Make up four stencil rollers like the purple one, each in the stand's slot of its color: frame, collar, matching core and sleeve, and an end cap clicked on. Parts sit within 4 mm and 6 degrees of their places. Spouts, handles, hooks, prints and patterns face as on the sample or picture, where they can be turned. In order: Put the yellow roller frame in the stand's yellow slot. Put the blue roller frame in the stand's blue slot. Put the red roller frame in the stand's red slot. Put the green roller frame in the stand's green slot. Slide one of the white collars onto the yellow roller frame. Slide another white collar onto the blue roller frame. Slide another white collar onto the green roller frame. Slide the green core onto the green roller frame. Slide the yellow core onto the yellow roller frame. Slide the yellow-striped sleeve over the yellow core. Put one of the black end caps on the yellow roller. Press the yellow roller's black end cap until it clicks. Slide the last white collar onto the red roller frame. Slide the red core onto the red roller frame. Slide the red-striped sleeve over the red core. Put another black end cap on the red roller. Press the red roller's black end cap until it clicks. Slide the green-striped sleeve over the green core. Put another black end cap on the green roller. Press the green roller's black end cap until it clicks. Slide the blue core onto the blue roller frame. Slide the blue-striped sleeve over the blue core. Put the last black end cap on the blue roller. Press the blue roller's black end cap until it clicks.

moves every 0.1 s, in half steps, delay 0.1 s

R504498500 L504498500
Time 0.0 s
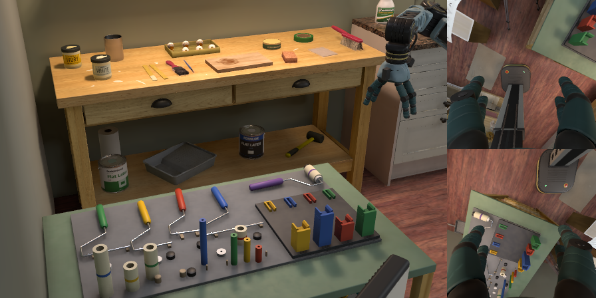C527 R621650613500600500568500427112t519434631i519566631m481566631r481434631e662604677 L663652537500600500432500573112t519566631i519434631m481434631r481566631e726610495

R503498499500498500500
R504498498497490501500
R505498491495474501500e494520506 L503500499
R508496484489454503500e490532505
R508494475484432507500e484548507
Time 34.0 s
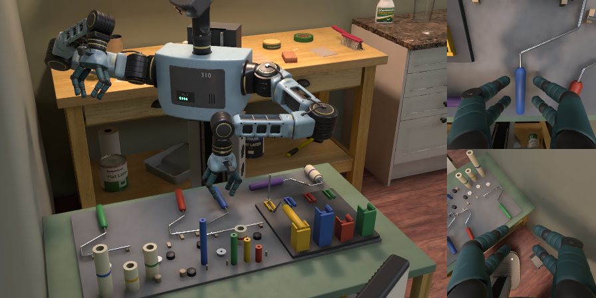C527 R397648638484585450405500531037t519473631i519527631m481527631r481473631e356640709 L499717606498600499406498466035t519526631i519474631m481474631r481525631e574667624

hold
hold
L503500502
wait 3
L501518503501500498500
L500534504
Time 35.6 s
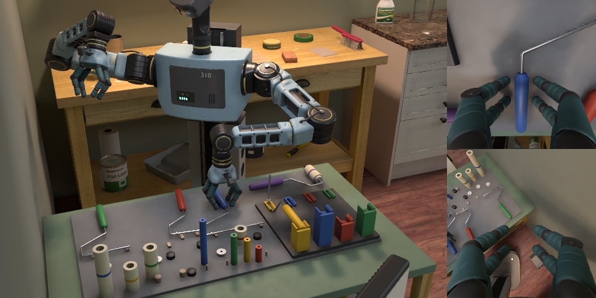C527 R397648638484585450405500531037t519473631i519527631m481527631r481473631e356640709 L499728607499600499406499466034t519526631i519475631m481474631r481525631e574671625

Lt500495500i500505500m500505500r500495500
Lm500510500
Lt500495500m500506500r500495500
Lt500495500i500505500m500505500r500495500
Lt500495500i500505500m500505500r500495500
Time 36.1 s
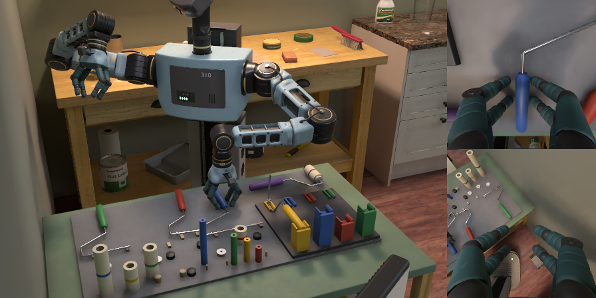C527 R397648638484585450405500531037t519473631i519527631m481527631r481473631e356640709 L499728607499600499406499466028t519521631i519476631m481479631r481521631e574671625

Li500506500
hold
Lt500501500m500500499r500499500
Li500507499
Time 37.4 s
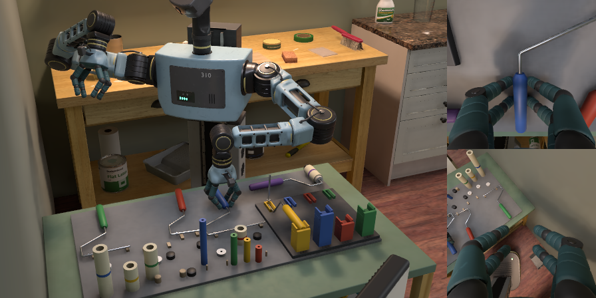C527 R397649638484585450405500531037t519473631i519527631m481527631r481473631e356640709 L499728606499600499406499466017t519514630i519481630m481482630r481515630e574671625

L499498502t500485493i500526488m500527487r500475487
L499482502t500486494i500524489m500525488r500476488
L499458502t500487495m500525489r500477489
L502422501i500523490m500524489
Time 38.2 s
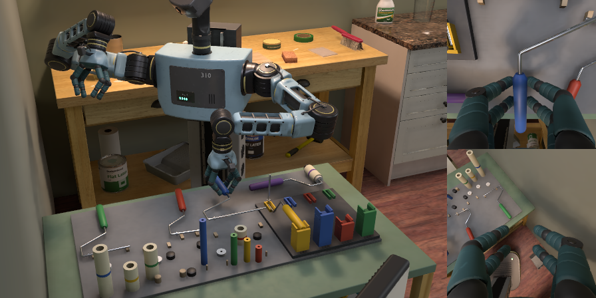C527 R397648638484585450405500531037t519473631i519527631m481527631r481473631e356640709 L499713606498600499407498464016t519514630i519481630m481482630r481514630e574666624

L533442487500454504500i500520491
L534462486501452505500
L536470487501450505500
L535474484500450507500
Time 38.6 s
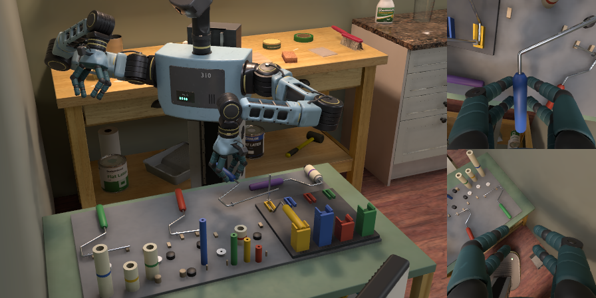C527 R397649638484585450405500531037t519473631i519527631m481527631r481473631e356640709 L504702604496600498418496443016t519514630i519481630m481482630r481514630e578661626

L535476484500450507500
L534478486500452507500
L534478486501452510500
L534478486501452510500
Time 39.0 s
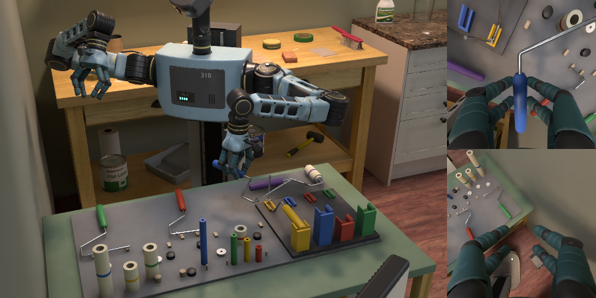C527 R397648638484585450405500530037t519473631i519527631m481527631r481473631e356640709 L509698601493600497437493422016t519514630i519481630m481482630r481514630e583659630

L536480487502452513500
L536480487502452513500t500489495i500520492
L536482487503452514500
L534482486503452514500
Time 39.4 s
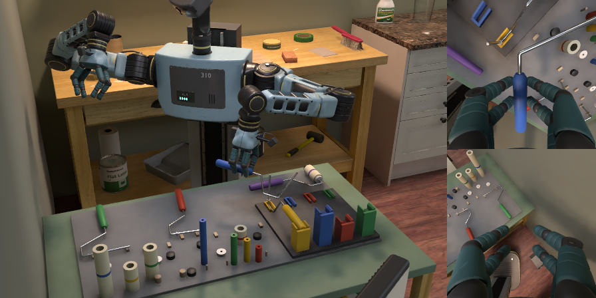C527 R397648638484585450405500530037t519473631i519527631m481527631r481473631e356640709 L515694599487599495462491408016t519514630i519481630m481482630r481514630e588658635

L534482486502452515500m500523490
L534484486504454516500t500488495i500521491m500525489r500477489
L534486486505454519500
L534488486505454519500
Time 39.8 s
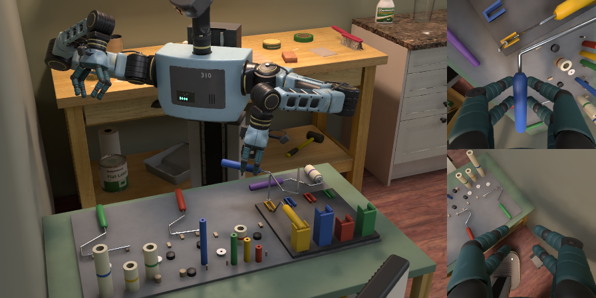C527 R397648638484585450405500530037t519473631i519527631m481527631r481473631e356640709 L520692596480598493489491401016t519514630i519482630m481482630r481514630e593657641

L534490486505454522500
L534490486505456522500
L533490487507458523500
L533490487509458524500
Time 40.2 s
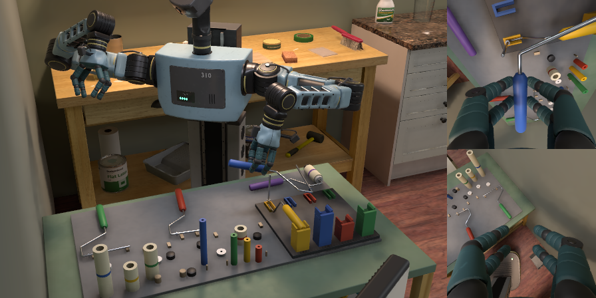C527 R397648638484585450405500530037t519473631i519527631m481527631r481473631e356640709 L526690593471595490516494401016t519514630i519482630m481482630r481514630e598655648

L533492487508458526500
L533492487510458527500
L535492488511460528500
L535492488511462528500
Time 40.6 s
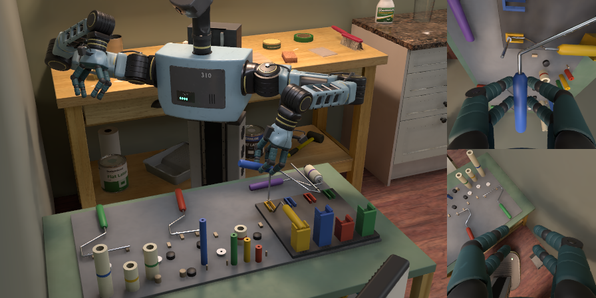C527 R397648638484585450405500530037t519473631i519527631m481527631r481473631e356640709 L531689590460591486539503408016t519514630i519482630m481482630r481514630e601653656

L533494487512462531500
L532494486512462531500
L532494486514464532500
L532494489515466533500
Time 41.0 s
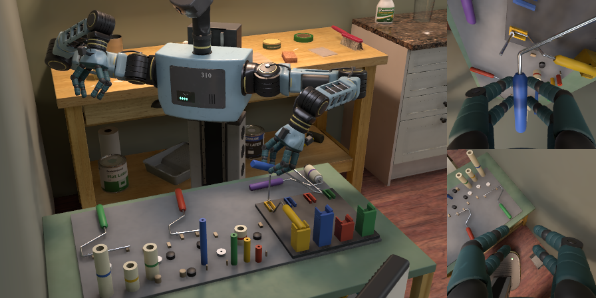C527 R397648638484585450405500531037t519473631i519527631m481527631r481473631e356640709 L536688588449584482557517420016t519514630i519482630m481482630r481514630e604651663

L533494487515466533500
L532494489516468535500e508502530
L531496488516468535500e504504524
L531496488518470536500e504504521
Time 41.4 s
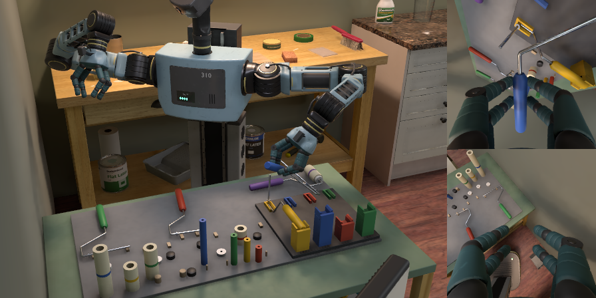C527 R397648638484585450405500531037t519473631i519527631m481527631r481473631e356640709 L541687586438575478566536434016t519514630i519482630m481482630r481514630e605650668

L531498488518472536500
L532496489520474537500
L531496488520476537500
L531496488519478539500
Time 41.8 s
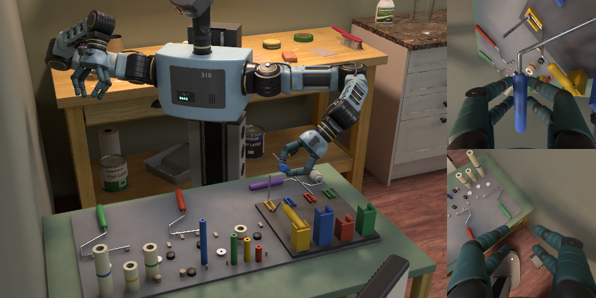C527 R397648638484585450405500530037t519473631i519527631m481527631r481473631e356640709 L546686583427563474566556450016t519514630i519482630m481482630r481514630e606651672

L531498488520478540500
L531498488520480540500
L531500488522482541500
L528500489522484541500
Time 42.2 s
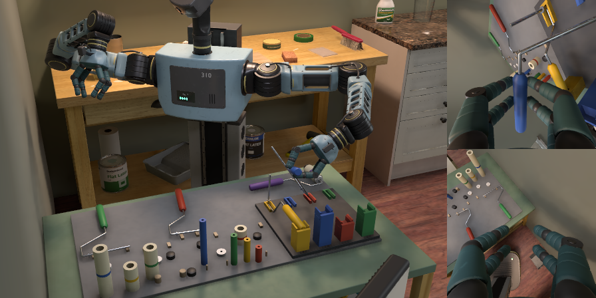C527 R397648638484585450405500531037t519473631i519527631m481527631r481473631e356640709 L551685581417548471556575466016t519514630i519482630m481482630r481514630e606651672

L528502489522484541500
L528506489521486543500t500488496i500520492m500525488r500476488
L530508490521488543500
L528514489521490543500
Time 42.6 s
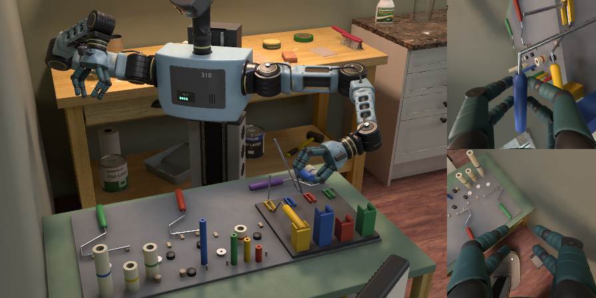C527 R397648638484585450405500530037t519473631i519527631m481527631r481473631e356640709 L556685578411532468539590481016t519514630i519482630m481482630r481514630e606652671

L528520489523492544500
L526534488521496543500t500490496i500519493m500523489r500478489
L525544489520496540500i500518494m500522490r500479490
L519552492513498529500i500517494
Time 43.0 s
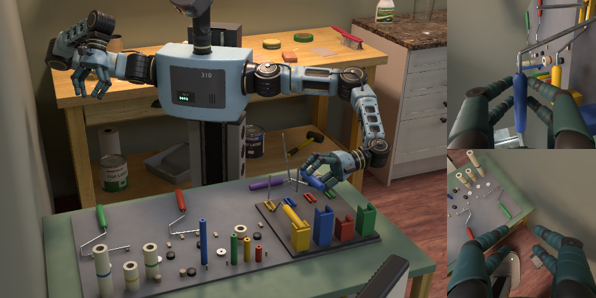C527 R397648638484585450405500530037t519473631i519527631m481527631r481473631e356640709 L560688576406512467515599494016t519514630i519481630m481482630r481514630e605654666

L511550497509498517500t500491496m500521490r500480490
L504534500t500491497i500516494m500521491
L501518503
hold
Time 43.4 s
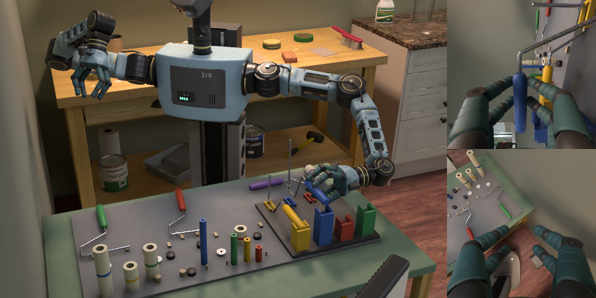C527 R397648637484585450405500530037t519473631i519527631m481527631r481473631e356640709 L563696575406502467502600500016t519514630i519481631m481482630r481515630e603658659

hold
Lt500491497m500520491r500481491
Lt500492497i500515495
hold
Li500514495
L496496502
L496496502499500502500
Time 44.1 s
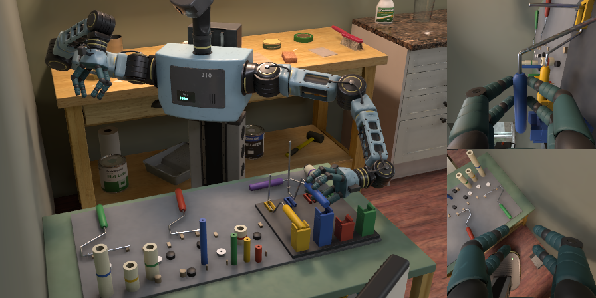C527 R397648638484585450405500531037t519473631i519527631m481527631r481473631e356640709 L563697575406502466502600501017t519514630i519481631m481482630r481515630e603658659

hold
hold
hold
L500506500499502502500
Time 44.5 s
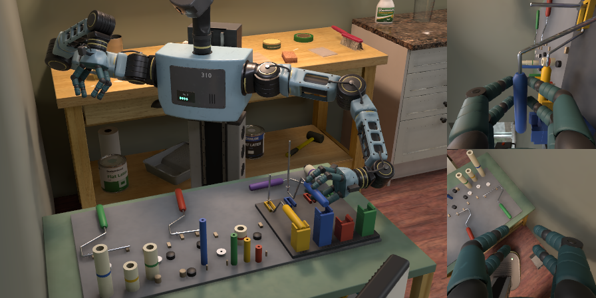C527 R397648638484585450405500531037t519473631i519527631m481527631r481473631e356640709 L563697575406501466501600500017t519514630i519481631m481482630r481515630e603658659

L500514496496502502500
L500522496
L500524496
L501522498
